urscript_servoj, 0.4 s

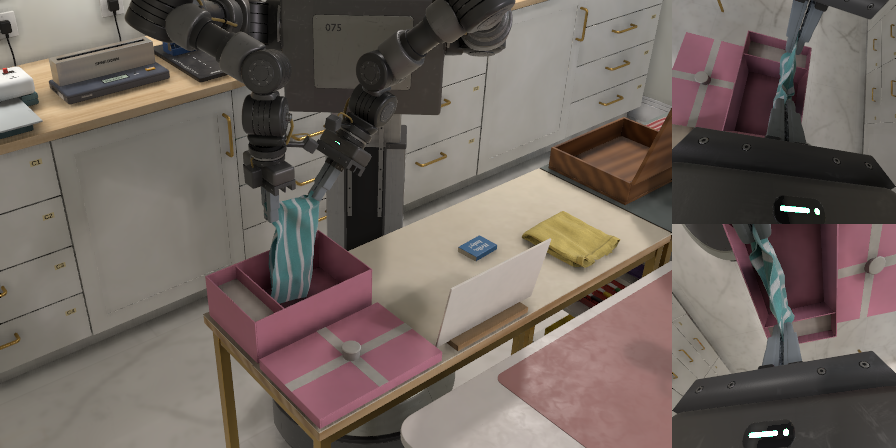R joints 115 19 -118 106 -65 18 44, 510 -155 233, 0 0 -100, 75 66 0, 3. L joints 120 -3 -123 127 -33 -35 -19, 440 -74 242, 44 -51 -74, -75 -66 0, 2. Torso joints 771. Base. Camera 1828 82 1053, -84 -7 -54, -8 100 -1
servoj([2.0119, 0.3269, -2.0657, 1.8448, -1.1339, 0.3100, 0.7659]) # right
rq_move(249) # right
servoj([2.0939, -0.0531, -2.1444, 2.2216, -0.5791, -0.6051, -0.3254]) # left
rq_move(250) # left
set_torso([0.771])
set_base([0.000, 0.000, 0.0000])

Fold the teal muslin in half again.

servoj([1.9779, 0.2531, -2.0728, 1.7077, -1.1312, 0.3356, 0.7142]) # right
rq_move(243) # right
servoj([2.0442, 0.0498, -2.1739, 2.1946, -0.5291, -0.5830, -0.4781]) # left
rq_move(244) # left
set_base([0.000, 0.000, -0.0006])
